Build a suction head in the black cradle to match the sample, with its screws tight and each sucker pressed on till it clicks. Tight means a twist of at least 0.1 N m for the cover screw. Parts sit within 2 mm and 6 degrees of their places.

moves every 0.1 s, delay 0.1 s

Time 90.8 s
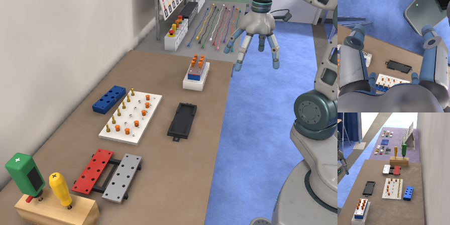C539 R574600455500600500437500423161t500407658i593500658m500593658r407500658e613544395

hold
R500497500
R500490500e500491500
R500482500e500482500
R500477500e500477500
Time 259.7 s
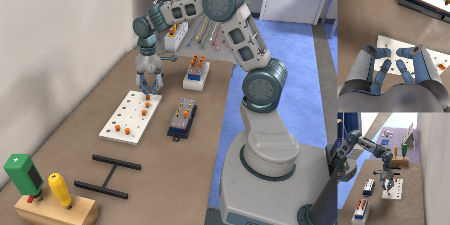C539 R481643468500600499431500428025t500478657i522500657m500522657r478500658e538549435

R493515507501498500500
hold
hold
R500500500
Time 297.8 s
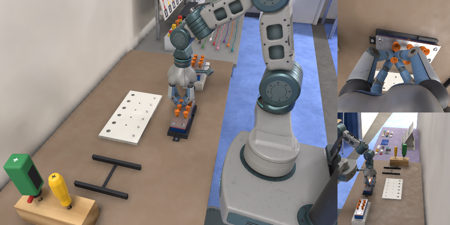C539 R514643447500600500421500438010t500487656i514500656m500515657r486500656e568537421

hold
Rt500510495i484500491m500483490r517500491
Rt500503498i494500497m500494497r506500497
Rt500499500i501500500m500501500r499500500
Rt500497500i503500500m500503500r497500500
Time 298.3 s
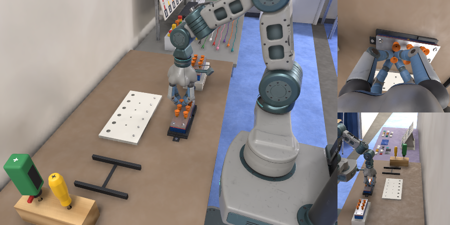C539 R514643447500600500421500438012t500485657i516500657m500516657r485500657e568537421

Rt500496500i505500500m500505500r495500500
hold
Rt500497500i502500500m500502500
Rt500497500i502500500m500501500r498500500
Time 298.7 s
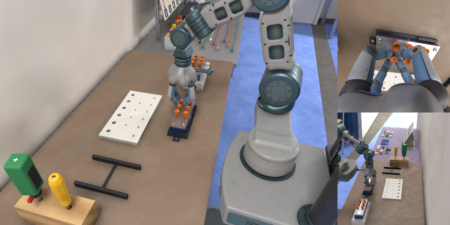C539 R514642447500600500421500438021t500481657i520500657m500520657r480500657e568537421

R499498500m500501500r498500500
R500490499t500498501i502500501
R500481499
R500479500
R500482501
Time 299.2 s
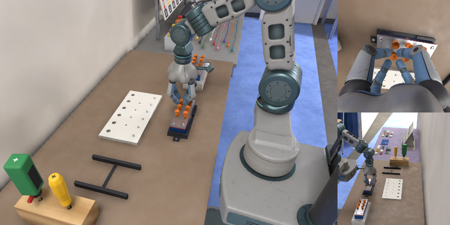C539 R514637447499600500421500438024t500478657i522500657m500521657r479500657e571536420

R500490500
Rm500501501
hold
hold
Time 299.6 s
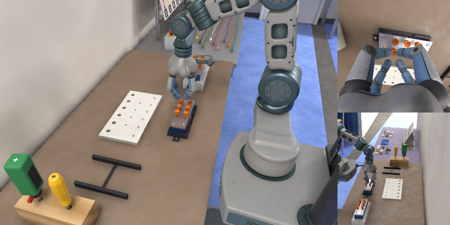C539 R514634447500600500421500438025t500478658i522500658m500522657r478500657e572535419

R500492500t500488500i512500500m500512500r488500501
R500482500t500476500i523500500m500523500r476500501
R500474500t500476500i524500500m500524500r476500501
R500471500r483500500
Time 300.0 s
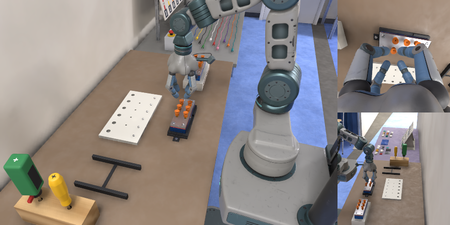C539 R514629447500600500421500438054t500463658i535500658m500535658r465500658e574535418

R499472500r492500499
R500476500
R500482500
R500486500
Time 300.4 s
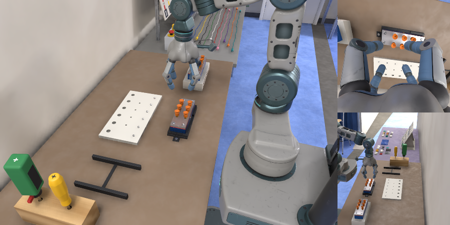C539 R514618447499600500421500438076t500453658i547500658m500547658r453500658e577534416

R500493500
R500498500
hold
hold
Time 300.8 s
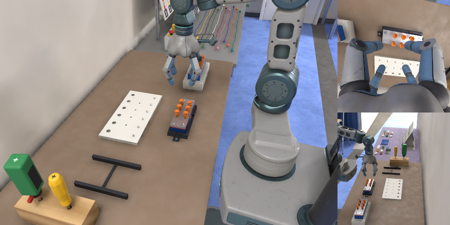C539 R514615447500600500421500438076t500453658i547500658m500548658r453500657e577534416

hold
hold
hold
hold
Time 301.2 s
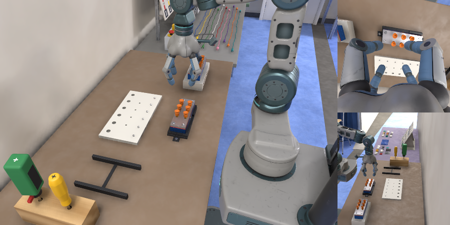C539 R514615447500600500421500438076t500453658i547500658m500548658r453500657e577534416

hold
hold
hold
hold
